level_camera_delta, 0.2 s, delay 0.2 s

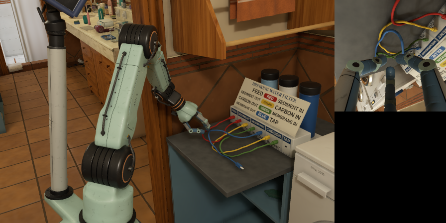R 110 650 1257, 64 77 5, 74 -63 23, 18, tips 0 -15 146, 17 10 146, -14 8 146. Base. Camera 1487, -3 41 91, 100 7 0

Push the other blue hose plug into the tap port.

R528504463522547496499t500500500i500500500m500499500
